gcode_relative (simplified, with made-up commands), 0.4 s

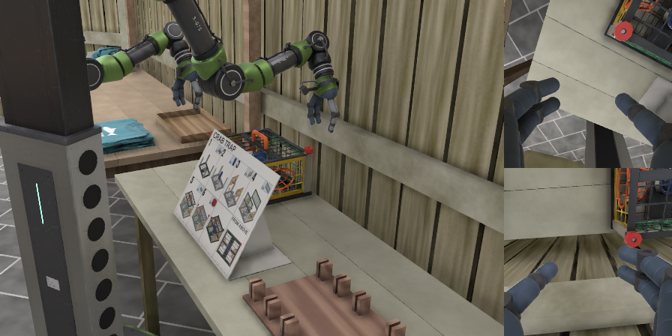R 513 -483 1063, 2 2 -100, 54 84 3, 64, tips 0 -41 145, 12 39 146, -12 39 146. L 495 12 1065, 1 2 -100, -24 -97 -3, 59, tips 0 38 145, 12 -38 147, -12 -38 147. Base. Camera -1006 -1081 1582, 81 45 -38, 49 -87 0

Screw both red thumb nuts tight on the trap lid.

T1 G91 G1 X0.3 Y0.0 Z-0.2 A0.0 B0.0 C0.0 S64.1
T2 G91 G1 X41.1 Y-47.3 Z-32.8 A0.1 B0.1 C11.3 S45.9
T2 M100 (thumb) 0.0 -3.8 0.1
T2 M100 (index) 0.0 3.5 0.0
T2 M100 (middle) 0.0 3.5 0.0
